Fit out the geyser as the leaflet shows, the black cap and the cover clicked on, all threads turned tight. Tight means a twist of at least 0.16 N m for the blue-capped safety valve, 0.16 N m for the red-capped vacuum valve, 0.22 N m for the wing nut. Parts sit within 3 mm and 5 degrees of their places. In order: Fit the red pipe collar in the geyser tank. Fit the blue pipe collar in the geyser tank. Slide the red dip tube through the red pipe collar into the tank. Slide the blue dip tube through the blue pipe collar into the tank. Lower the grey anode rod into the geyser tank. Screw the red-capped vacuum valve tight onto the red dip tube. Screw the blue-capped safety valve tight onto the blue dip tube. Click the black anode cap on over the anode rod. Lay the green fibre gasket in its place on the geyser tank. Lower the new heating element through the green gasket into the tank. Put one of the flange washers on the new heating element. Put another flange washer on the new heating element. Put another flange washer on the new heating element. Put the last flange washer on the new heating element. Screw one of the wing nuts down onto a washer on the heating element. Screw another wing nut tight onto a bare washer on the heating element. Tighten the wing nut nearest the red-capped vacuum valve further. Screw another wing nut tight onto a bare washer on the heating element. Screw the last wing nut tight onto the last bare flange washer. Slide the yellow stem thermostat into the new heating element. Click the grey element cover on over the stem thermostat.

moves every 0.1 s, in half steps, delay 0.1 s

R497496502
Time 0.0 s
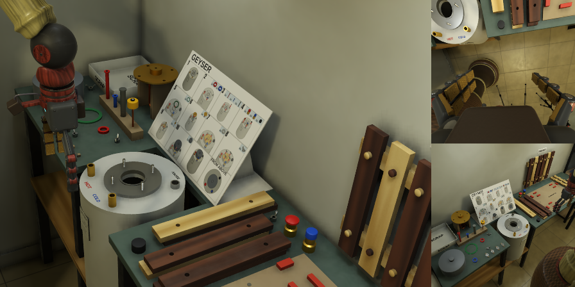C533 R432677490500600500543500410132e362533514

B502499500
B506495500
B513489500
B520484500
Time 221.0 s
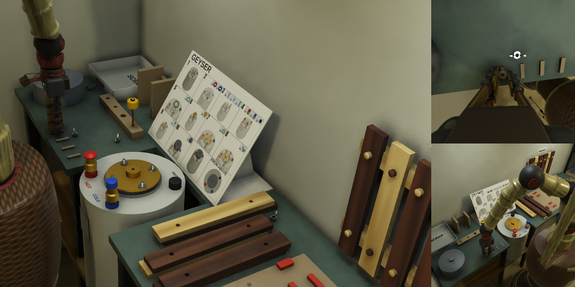C533 R390737635500600500542500409020e384578582

R534428453
R549436432
R558450419
R564462413
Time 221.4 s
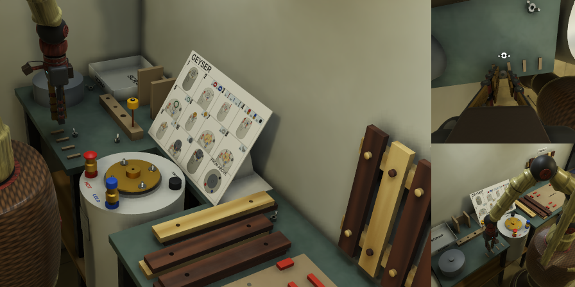C533 R396724627500600501542501409020e386567569

R566468412
R566474410
R566476410
R566478410
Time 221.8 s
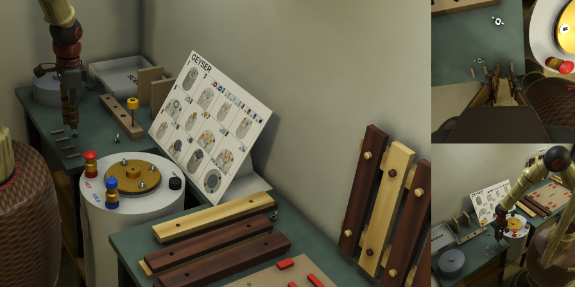C533 R412717607500600501542501409020e392559551

R566478410497498499500
R565480408
R567480407
R568484408
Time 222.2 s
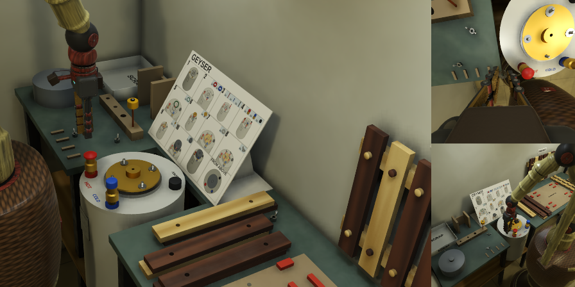C533 R424713591499600501543501410020e394556542

R568488408
R566500410
R563514416
R543538440
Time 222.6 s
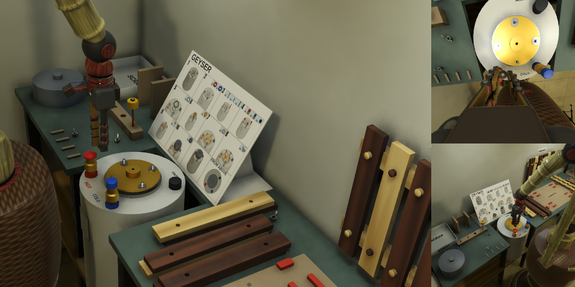C533 R440712570499600501543501410020e398555532

R520556468
R505552490
R501536497
R499518498
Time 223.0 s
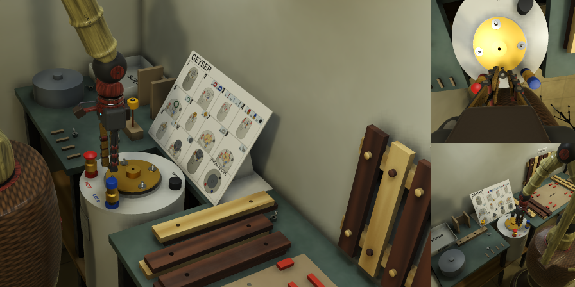C533 R445722564500600500543500410020e406560537

R497510495
R500504496
R501502497
hold
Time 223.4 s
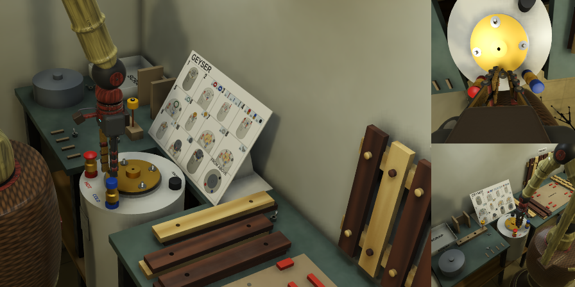C533 R445724564500600500543500410020e408561537

hold
hold
R498500497
R498504497
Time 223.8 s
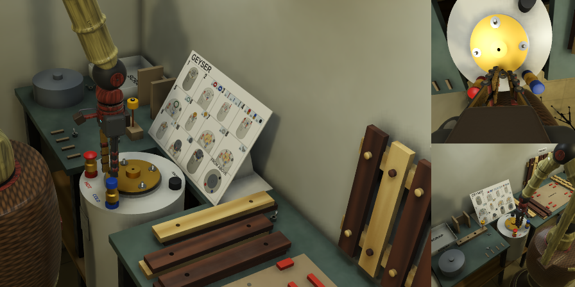C533 R445725564500600500543500410020e408561538

R499506498
R501504497
R501504497
R499504498
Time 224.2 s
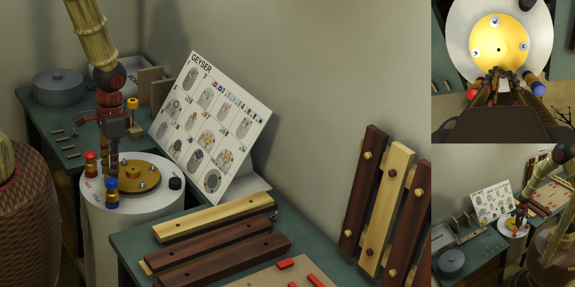C533 R445727564500600500543500410020e409562538

R498504497
R498504497
R498506497
R499508498
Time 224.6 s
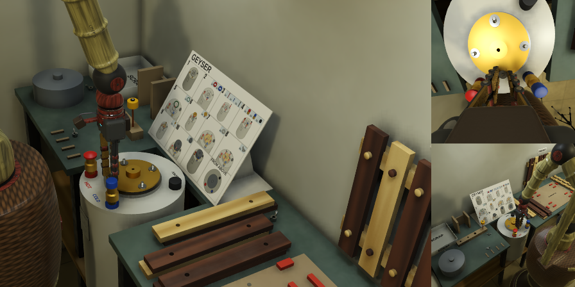C533 R445728564500600500543500410020e410563539

R499508498
R499506498
hold
hold
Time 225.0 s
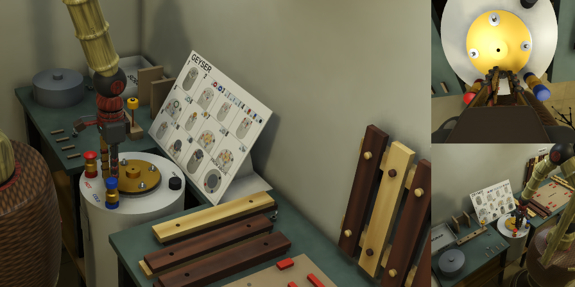C533 R445730564500600500543500410020e412564540

hold
R499498498502500499510
R499498498500500500509
R498496497500500500500
hold
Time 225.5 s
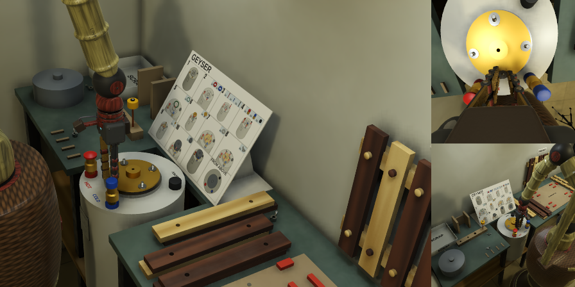C533 R445730564500600500543500410024e412564540

hold
R501498497
hold
hold
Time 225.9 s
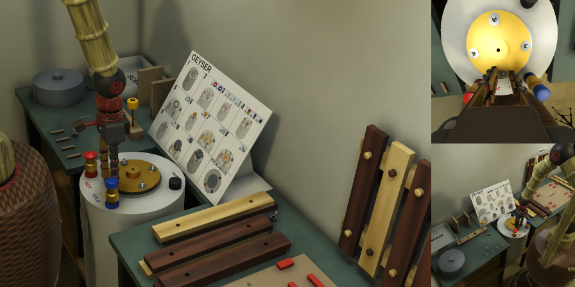C533 R445730564501600500543500410030e412564540

hold
R498478497
R499458498
R500434500500496500500
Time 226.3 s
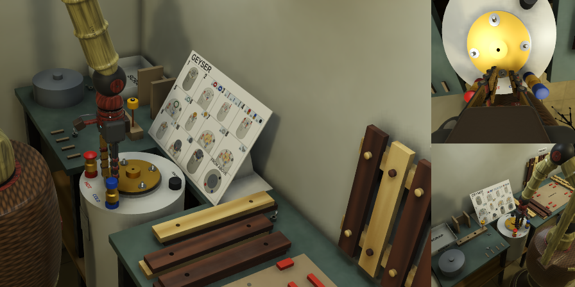C533 R445727564501600500543500410030e411564540

R497426507500492500500
R495434541500476500500
R491454576500460500500
R491476600499454503500
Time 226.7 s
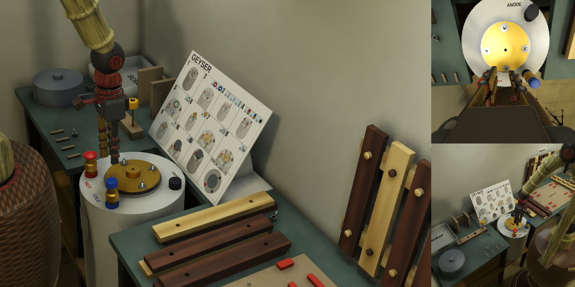C533 R444714569501600500554499416030e401557534

R490490605499456503500
R488496606501458502500
R485498606503460501500
R484500604503460501500
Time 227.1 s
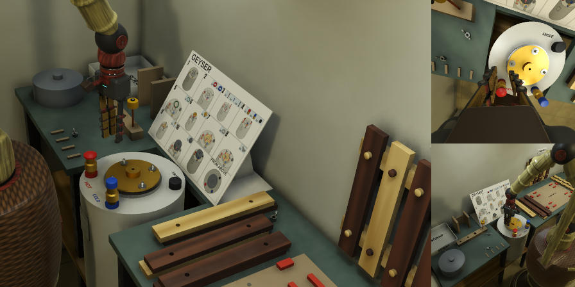C533 R442712595501600499579499439030e402559546

R486502603503460501500
R487508604503460501500
R487514604503458501500
R488532595503458501500
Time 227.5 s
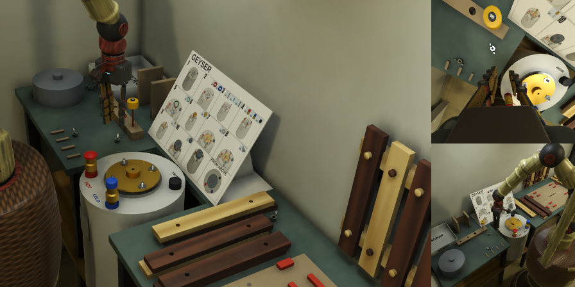C533 R439714617501600499593499464030e404564560

R488546580503462501500
R492558547501476502500
R497556518503490501500
R499544498
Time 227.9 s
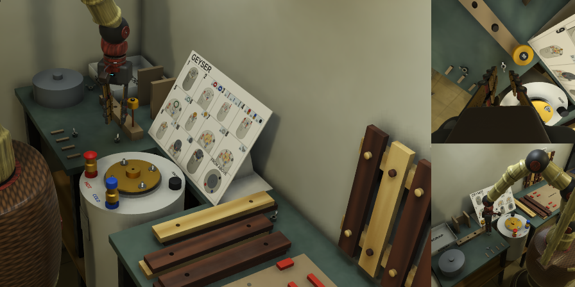C533 R438725629500600499598500482030e407573572

R499528494
R498516497
R497510499
hold
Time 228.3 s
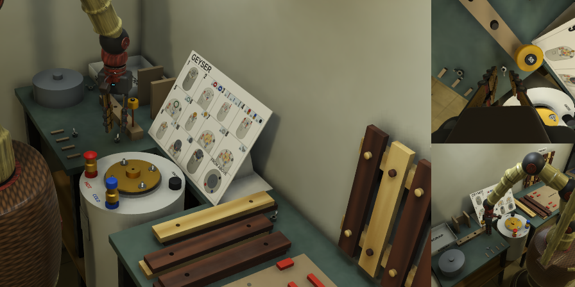C533 R438730628500600500598500482030e408575573

R499500498
hold
hold
hold
R501508497
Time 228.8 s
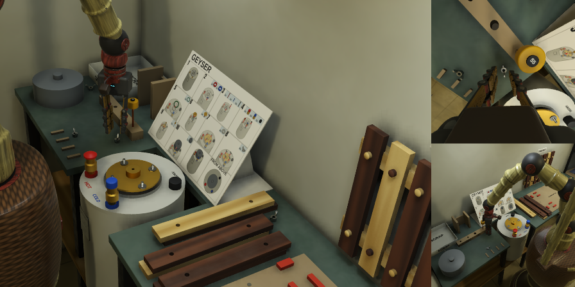C533 R438731628500600500598500482030e408576574

R503522498
R502532496
R501534497
R500528496
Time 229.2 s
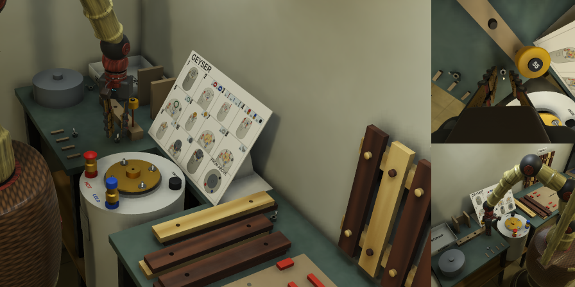C533 R438736628500600500598500482030e410580577

R498516497
R499504498
R499498498
hold
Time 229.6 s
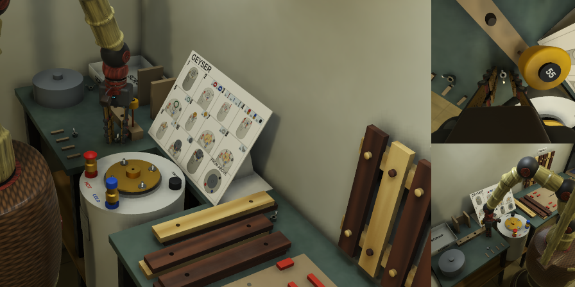C533 R438740628500600500598500482030e411582578

R499496498500498500483
hold
hold
hold
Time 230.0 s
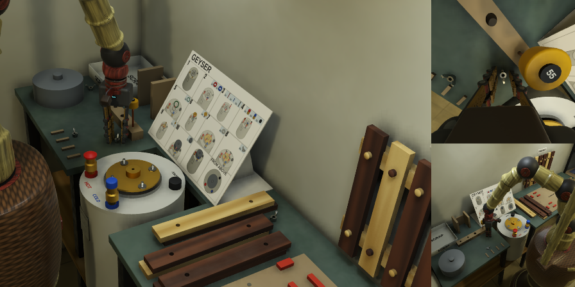C533 R438740628500600500599500483029e411582578

hold
hold
R501496497500500500496
hold
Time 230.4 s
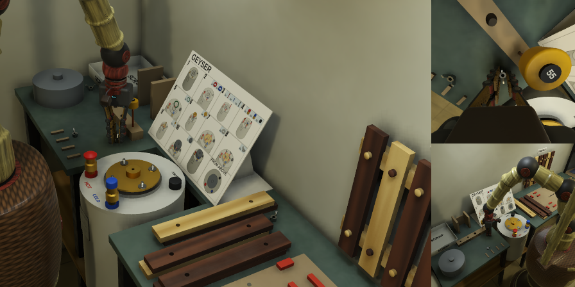C533 R438740628500600500599500483015e411582578

hold
R498498497
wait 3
R500480496500498500500
R501460490500492500500
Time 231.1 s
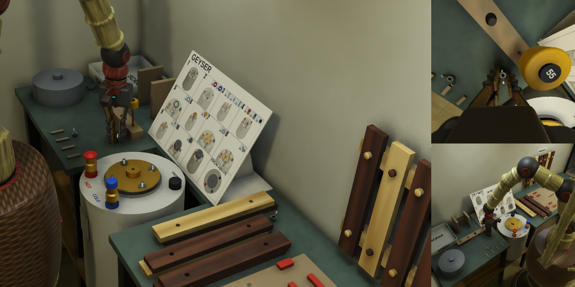C533 R438740628500600500599500483015e411582578

R508442471502482499500
R513436445500472500500
R519442425500462500500
R522454411498458501500
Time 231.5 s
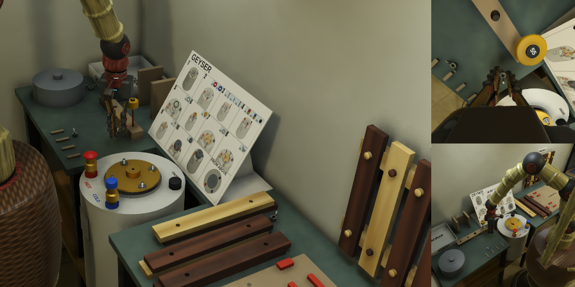C533 R440728621500600501600500498015e409571567

R525466404497458499500
R527472403497458499500
R524478403497456499500
R522482406497458499500
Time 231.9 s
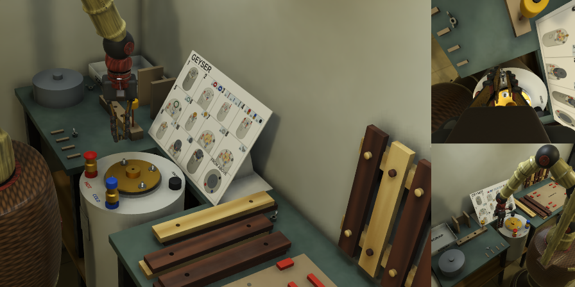C533 R446722601500600501596500529015e409565553

R518492423497464499500
R515504441497472499500
R510512463497482499500
R505514481500490500500
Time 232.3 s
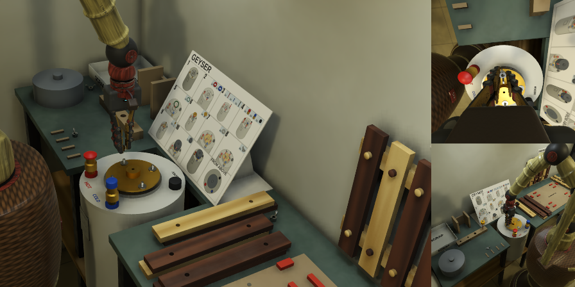C533 R449721586500600500586500551015e410563548

R501510490500494500500
R499506494
R498502497
R499500498
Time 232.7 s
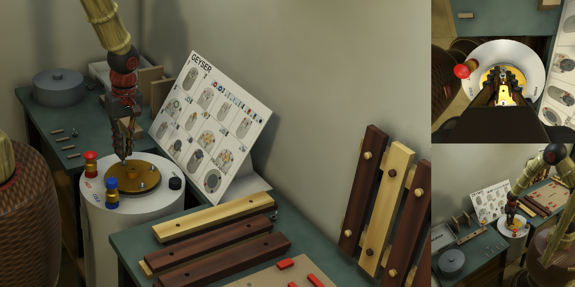C533 R450724585500600500584500554015e411564548

hold
hold
hold
R499500498
R499504498
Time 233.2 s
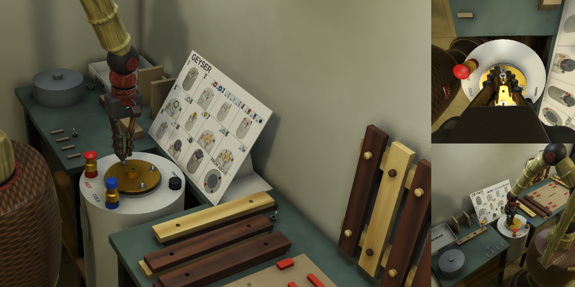C533 R450724585500600500584500554015e412564548

R499504498
R498504497
R498504497
R498504497500498500500
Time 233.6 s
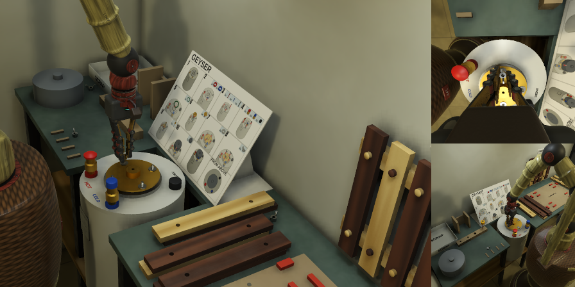C533 R450726585500600500584500554015e413565549

R501502497
R500504496
R498506497
R498506497
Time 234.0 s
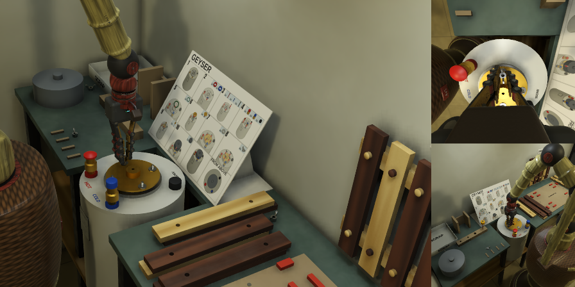C533 R450727585500600500584500555015e413566550

R499504498
R499502498502508499500
R499502498502548499500
R499502498500592500500
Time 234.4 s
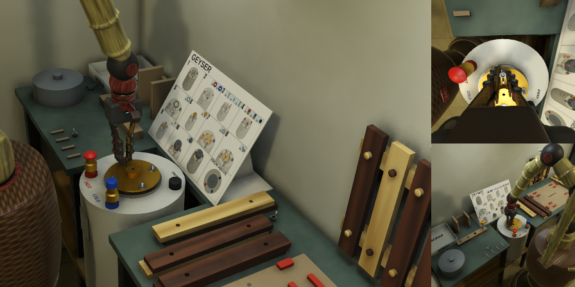C533 R450728585500600500587500550015e414567550

R499502498500614500500
R499502498500620500500
R499502498502620499500
R499502498502620499500
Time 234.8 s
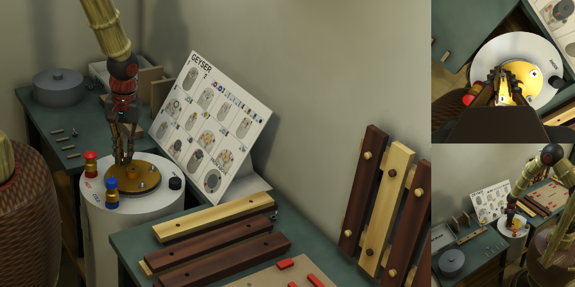C533 R450728585500600500596500472015e414567551

R499502498500620500500
R499502498500620500500
R499502498502620499500
R499502498502620499500
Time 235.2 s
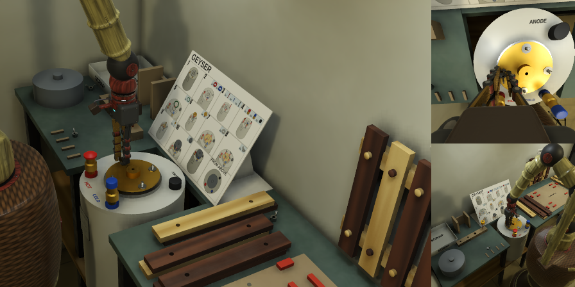C533 R450728585500600500541500409015e414567551

R500502500502620499500
R500502500500620500500
R500502500500620500500
R500502500501620497500
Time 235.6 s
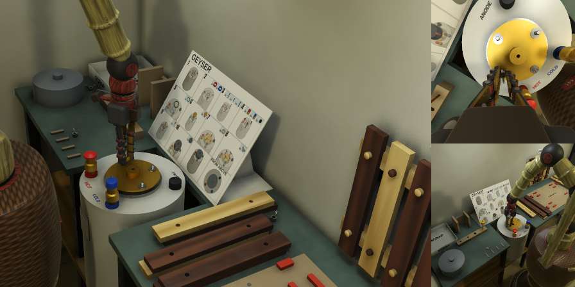C533 R450728585500600499448499414015e414567551

R500502500501620497500
R500502500502620499500
R500502500502620499500
R499500498502620499500
